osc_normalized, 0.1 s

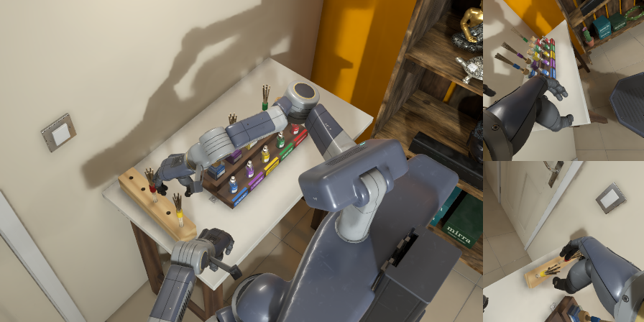R 490 66 245, 0 0 -100, 86 50 0, 48, tips 15 16 124, 23 78 125, 7 78 125, -10 41 66, -21 39 59. L 306 98 141, 1 -1 -100, -26 97 -1, 40, tips 15 -19 124, 24 -74 126, 6 -74 125, -10 -40 66, -21 -39 59. Base. Camera -114 533 1382, 38 -46 -80, -76 -65 1

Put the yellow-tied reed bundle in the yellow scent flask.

[0.001, -0.006, -0.036, 0.000, 0.002, -0.014, 0.22, -0.001, 0.058, 0.000, 0.000, -0.051, 0.000, 0.000, -0.050, 0.000, 0.000, 0.000, 0.000, 0.000, 0.000, 0.000, 0.000, 0.000, 0.000, 0.000, 0.000, 0.000, 0.17, 0.000, 0.000, 0.000, 0.000, 0.000, 0.000, 0.000, 0.000, 0.000, 0.000, 0.000, 0.000, 0.000, 0.000, 0.000, 0.000, 0.000, 0.000]
